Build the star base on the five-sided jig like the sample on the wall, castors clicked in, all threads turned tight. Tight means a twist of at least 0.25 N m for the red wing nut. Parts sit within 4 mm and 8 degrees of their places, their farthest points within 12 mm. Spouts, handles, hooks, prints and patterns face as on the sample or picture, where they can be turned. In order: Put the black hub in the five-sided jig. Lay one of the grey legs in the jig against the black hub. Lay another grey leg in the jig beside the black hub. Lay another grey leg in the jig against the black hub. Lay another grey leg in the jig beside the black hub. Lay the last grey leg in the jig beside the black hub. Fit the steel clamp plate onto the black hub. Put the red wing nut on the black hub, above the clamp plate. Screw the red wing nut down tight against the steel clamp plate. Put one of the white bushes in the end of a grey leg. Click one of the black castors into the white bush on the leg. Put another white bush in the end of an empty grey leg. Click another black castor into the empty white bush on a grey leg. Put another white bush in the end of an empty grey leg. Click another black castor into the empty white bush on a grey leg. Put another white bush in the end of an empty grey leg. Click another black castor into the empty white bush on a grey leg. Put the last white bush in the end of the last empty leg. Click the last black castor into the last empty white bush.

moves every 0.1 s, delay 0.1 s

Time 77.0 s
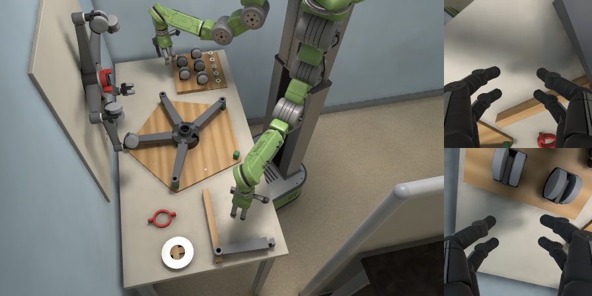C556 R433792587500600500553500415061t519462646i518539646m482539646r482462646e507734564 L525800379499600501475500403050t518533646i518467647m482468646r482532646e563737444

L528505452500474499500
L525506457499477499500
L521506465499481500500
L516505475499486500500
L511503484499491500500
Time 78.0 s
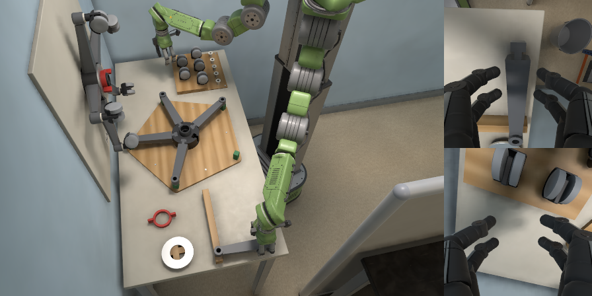C556 R433792587500600500553500415061t519462646i518539646m482539646r482462646e507734564 L540804354500600501520501402050t518533646i518467647m482468646r482532646e563731426

L501499501
L500502501t500498500i500503500m500503500r500497500
L499508501t500490498i500515497m500515497r500485497
L498512501499500499500t500497500i500504500m500504500r500496500
L499514501t500501501i500498501m500497501r500503501
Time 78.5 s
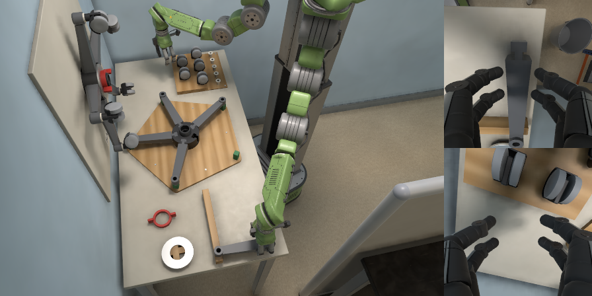C556 R433792587500600500553500415061t519462646i518539646m482539646r482462646e507734564 L539806354500600500520501402037t518528646i518475645m482475645r482525645e563731426

L500512500t500504501i500493501
L500510500
L500507501i500498500
hold
L501500501
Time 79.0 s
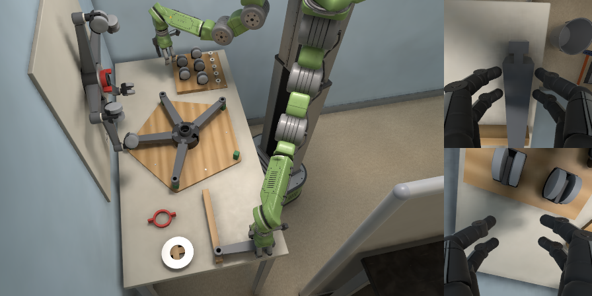C556 R433792587500600500553500415061t519462646i518539646m482539646r482462646e507734564 L539812354501600500520500402046t518531647i518469647m482469647r482531647e562731425

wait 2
Lt500495500i500506500m500506500r500494500
L501500501t500489500i500511500m500511500r500488500
Lt500488500i500512500m500512500r500487500
L501499501t500493498i500511497m500510497r500490497
Lt500476489i500536483m500535483r500467483
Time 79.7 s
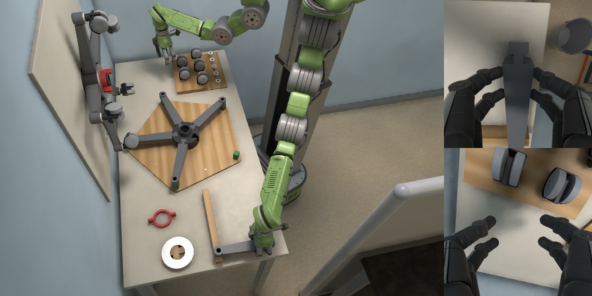C556 R433792587500600500553500415061t519462646i518539646m482539646r482462646e507734564 L539812354500600499520499402037t518526648i518473648m482474648r482525648e562731425

Lt500461477i500554463m500552464r500449464
Lt500457473i500557457m500555458r500445458
L500497500
L500488500t500459475r500446460
L500478502500501501500
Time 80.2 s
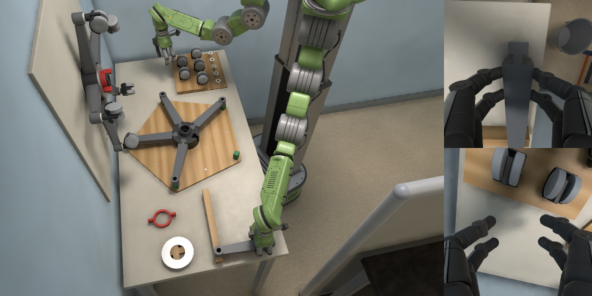C556 R433792586500600500553500415061t519462646i518539646m482539646r482462646e507734564 L539812354501600500520500402033t518524646i518475646m482476646r482523646e562731425

L497473509500507501500
L493474517500515500500
L487480527500525500500
L483488534500532501500
L481494538501536501500
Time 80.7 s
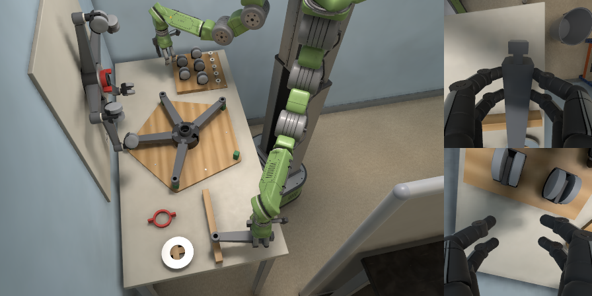C556 R434792586500600500553500415061t519462646i518539646m482539646r482462646e507734564 L535801362500600499495499400033t518524646i518475646m482476646r482523646e563734436

L481495538500537500500
L481495538500537500500
L482495538500536500500
L482494538501536501500
L482495538501536501500
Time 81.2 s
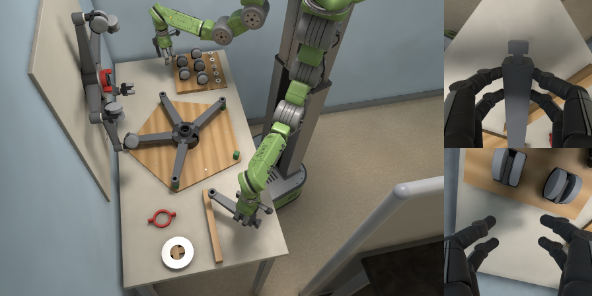C556 R433792587500600500553500415061t519462646i518539646m482539646r482462646e507734564 L525798381500600499435499424033t518524646i518475646m482476646r482523646e564738450

L482495538501537500500
L482495538501537500500
L481495537501536501500
L481495537501536501500
L482495538501536500500
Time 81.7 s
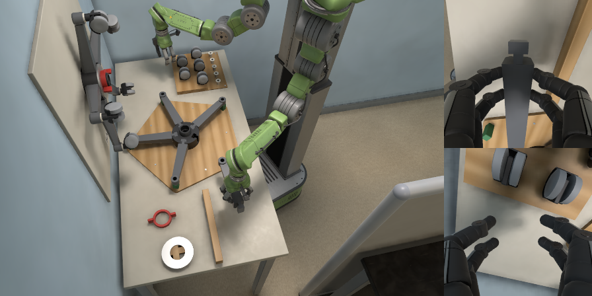C556 R433792587500600500553500415061t519462646i518539646m482539646r482462646e507734564 L516796398500600499404499472033t518524646i518475646m482476646r482523646e566738458

L482495538501536500500
L482495537500536501500
L482495537500536501500
L482495537501536500500
L482494536501536500500
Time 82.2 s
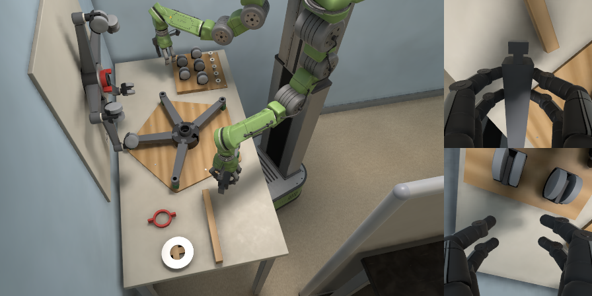C556 R433792587500600500553500415061t519462646i518539646m482539646r482462646e507734564 L506794418499600499407500536033t518524646i518475646m482476646r482523646e568737465

L482495537501536500500
L482494537501536500500
L482494537501536500500
L482494537501536500500
L482495537501536500500
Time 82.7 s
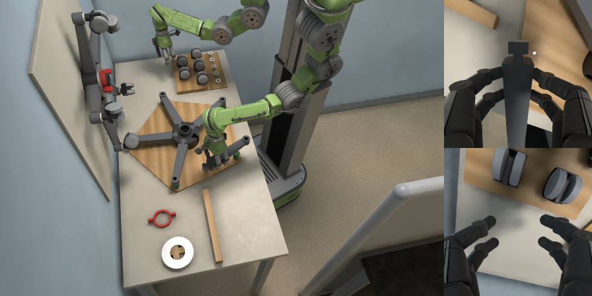C556 R433792587500600500553500415061t519462646i518539646m482539646r482462646e507734564 L495792439500600499453500588033t518524646i518475646m482476646r482523646e566735468

L482495537501536500500
L482496537501537500500
L482498536500536500500
L484504533500532500500
L487507529501527501500
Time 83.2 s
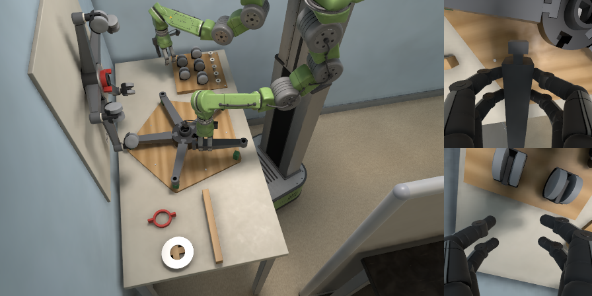C556 R433792587500600500553500415061t519462646i518539646m482539646r482462646e507734564 L486791457500600499516501599033t518524646i518475646m482476646r482523646e561733470

L491508521501520500500
L494506513501514500500
L498503505
hold
L502499500
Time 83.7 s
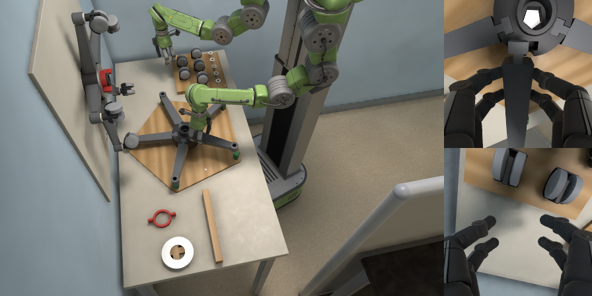C556 R433792587500600500553500415061t519462646i518539646m482539646r482462646e507734564 L481794466500600500541500591033t518524646i518475646m482476646r482523646e559733471

L502499500500500500500
L502499501
L506501506
L509503512499500500500
L509503512i500557456r500447461
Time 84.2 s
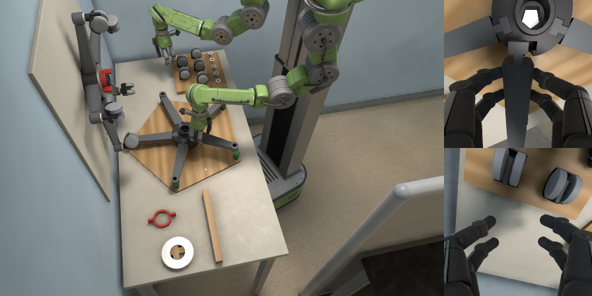C556 R433792587500600500553500415061t519462646i518539646m482539646r482462646e507734564 L483795467500600500541500591033t518524646i518475646m482476646r482523646e561734472

L507502508
L504501503
L502503501
L500507500500500498500
L500510500499500497500
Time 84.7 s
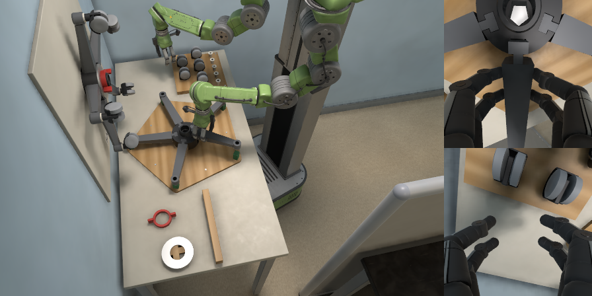C556 R433792587500600500553500415061t519462646i518539646m482539646r482462646e507734564 L485796470499600499542501591033t518524646i518475646m482476646r482523646e562735472

L500507500
Li500556457
hold
hold
L501508500
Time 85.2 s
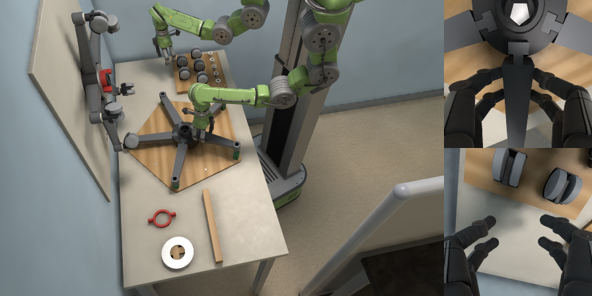C556 R433792587500600500553500415061t519462646i518539646m482539646r482462646e507734564 L484799470501600499541501591033t518524645i518475646m482476646r482523646e560735472

L501515500
L501519500
L501519500
L501517500499500498500
L500514500
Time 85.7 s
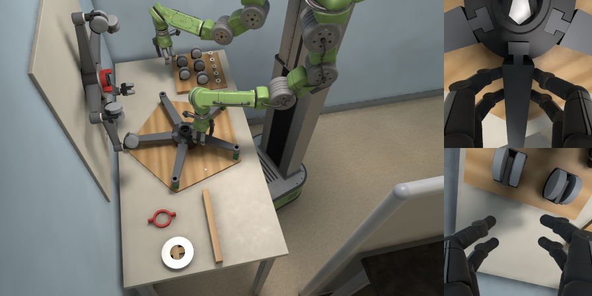C556 R433792587500600500553500415061t519462646i518539646m482539646r482462646e507734564 L484805470501600499541500591033t518524645i518475646m482476646r482523646e560736472

L500510500499500498500
L500507500
L501502500500501501500
L502499499501501502500
L502498499501500502500
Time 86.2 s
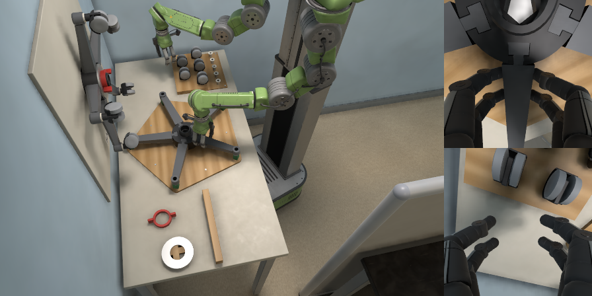C556 R434792587500600500553500415061t519462646i518539646m482539646r482462646e507734564 L484808470502600498542501591033t518524645i518475646m482476646r482523646e559737472

hold
hold
hold
R502489500 L502500500t500477491i500534485m500533485r500468486
R502478500 Lt500501500i500501500m500501500r500499500
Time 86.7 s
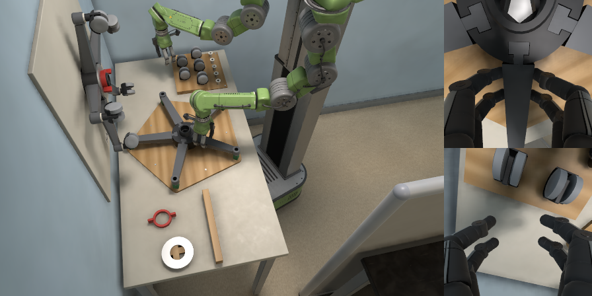C556 R433792587500600500553500415061t519462646i518539646m482539646r482462646e507734564 L484808470500600499542501591033t518524645i518475646m482477646r482523646e561737472

R501471500 Li500500501m500499500r500501500
R501470499 L501498500t500501500i500499500m500499500r500501500
R501475499 L501490500t500501500m500499500r500501500
R501482499 L502481499500498500500t500502500i500499500m500499500r500501500
R501490500 L502477493500490500500t500510501i500492500m500490500r500511500
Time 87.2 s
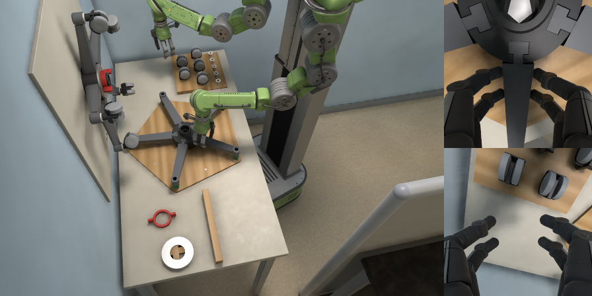C556 R433780587500600500553500415061t519462646i518539646m482539646r482462646e506730564 L484806470500600499542501591039t518527646i518472647m482473647r482526646e561737472

L503481487500480500500t500515501i500486500m500485500r500516500
L503487481500471500500t500518501i500482500m500482500r500519500
L504493478500466500500t500518500i500482500m500482500r500519500
L503495476500464500500t500518500i500482500m500481500r500519500
L504497477500464500500t501518500i500482500m500481500r500519500
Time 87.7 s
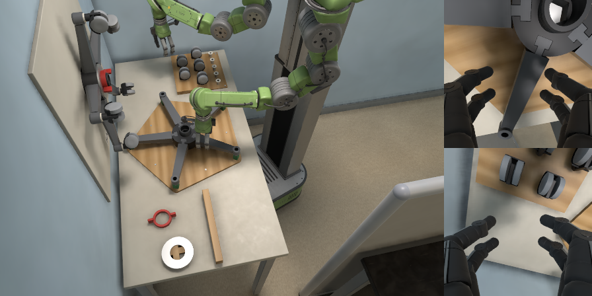C556 R433777587500600500553500415061t519462646i518539646m482539646r482462646e506729564 L485798463500600499505501600077t518548647i518454647m482455647r482545647e562736471

L504497477500464500500t501517500i500482500m500482500r500518500
L504497477500464500500t500512500i500485500m500485500r500514500
L503497477500464500500t500507499i500491499m500491499
L504497477500464500500t500502500
L504497477499463500500r500501500
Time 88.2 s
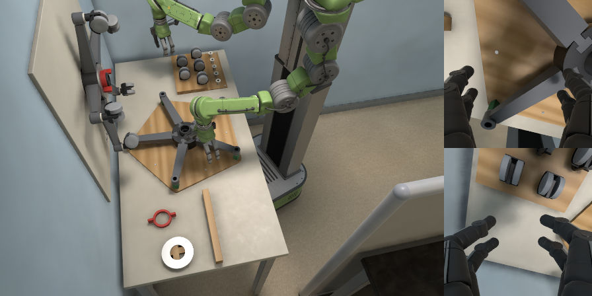C556 R433777587500600500553500415061t519462646i518539646m482539646r482462646e506729564 L487797452500600500444500583126t518571647i518429647m482429647r482571647e562737469

L503497477499464500500
L503498477500464500500
L504498477500464500500
L504497477500464500500
L504497478499464500500
